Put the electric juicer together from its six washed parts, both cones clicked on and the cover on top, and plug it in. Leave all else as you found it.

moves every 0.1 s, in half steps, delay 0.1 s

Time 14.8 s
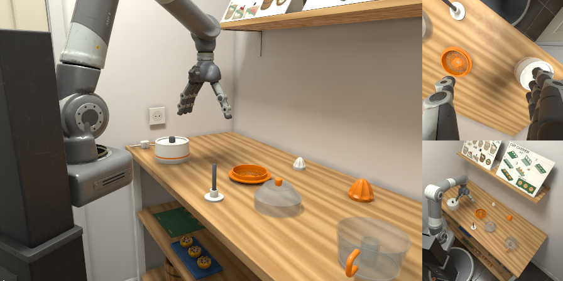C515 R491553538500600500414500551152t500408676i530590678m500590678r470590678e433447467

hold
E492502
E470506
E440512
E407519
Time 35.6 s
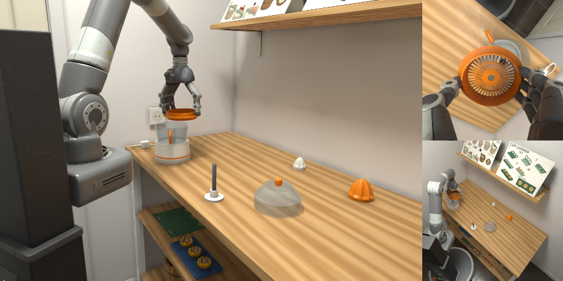C515 R464558575500600499413500549121t500424675i530562678m500568678r470562678e434454488

R495500503
hold
hold
hold
R484504491
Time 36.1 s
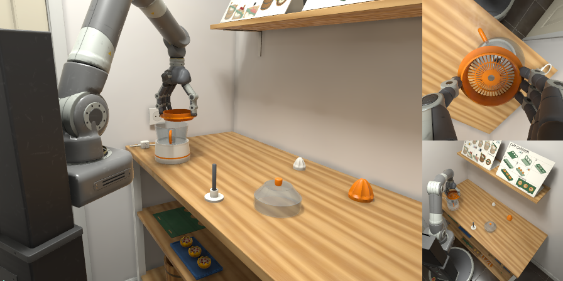C515 R462558576500600500412500548121t500424675i530562678m500568678r470562678e434454488

R469512484
R467524483498500502500
R476534489
R489534496
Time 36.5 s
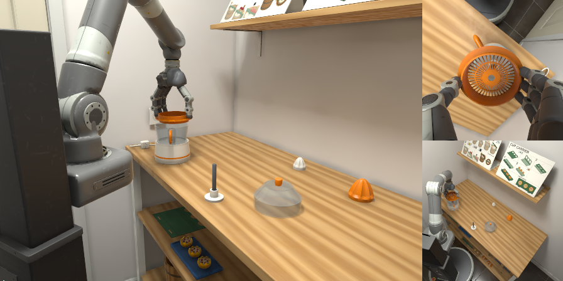C515 R457561573499600500412499548121t500424675i530562678m500568678r470562678e432453486

R496526497
R500512500
R500504500
hold
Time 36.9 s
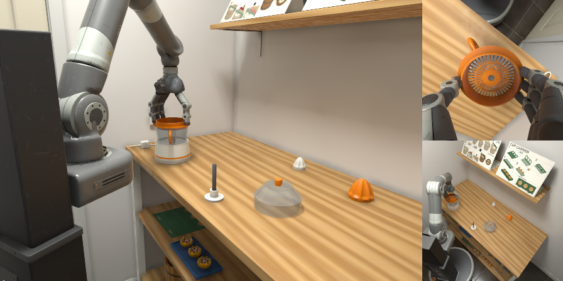C515 R455567573499600499412499548121t500424675i530562678m500568678r470562678e433454488

hold
Rt500508501i500496500m500494500r500497500
R502500500t500501500i500500501m500500501r500500501
R502498500t500499500i500502500m500502500r500502500
Rt500497500i500503500m500503500r500503500
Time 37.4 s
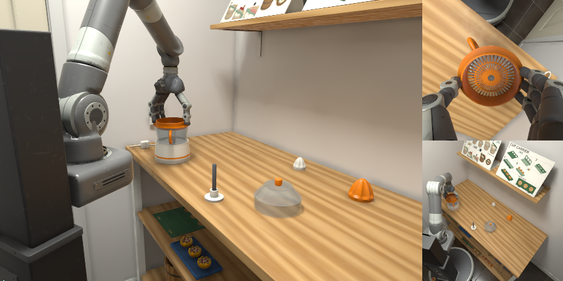C515 R455567573499600499412499548124t500423675i530563679m500570678r470563678e433454487

R500496500t500496500i500503500m500503500r500504500
Rt500494500i500511500m500507500r500511500
Rt500497500i500512500m500506500r500512500
Rt500501501m500504500
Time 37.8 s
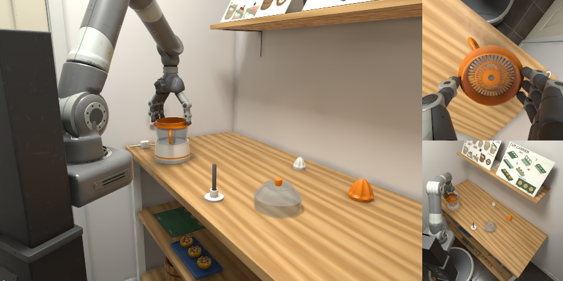C515 R455566573499600499412499548135t500417675i530572679m500576678r470573678e432454487

Rt500503501m500501500
Rt500503501
hold
Rt500499500i500508498m500502500r500508499
Rt500494501i500519495m500506501r500524494
Rt500489500i500535488m500511500r500533489
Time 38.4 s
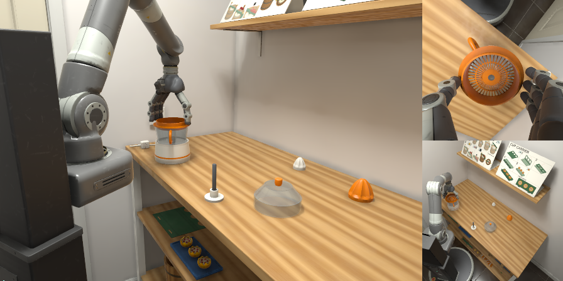C515 R455566573499600499412499548134t500420676i530578678m500577678r470578678e433454487

Rt500489500i500535485m500511500r500537482
Ri500526486r500527483
Rt500496500i500513491
Ri500509493
